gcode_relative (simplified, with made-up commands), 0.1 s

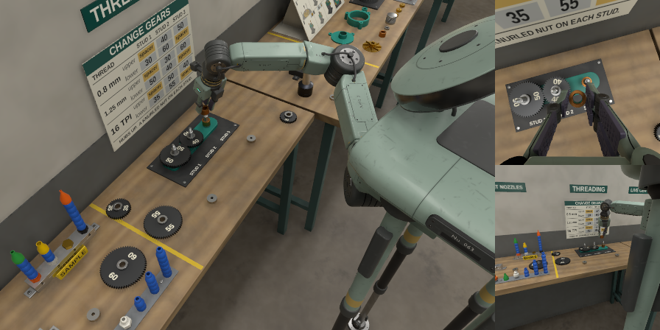R 808 69 150, 36 -1 -93, 1 -100 1, 28. Base. Camera -24 648 1015, 48 -44 -76, -68 -73 0

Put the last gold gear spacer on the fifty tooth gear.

G91 G1 X-2.4 Y23.4 Z4.8 A0.1 B-0.1 C1.4 S17.4
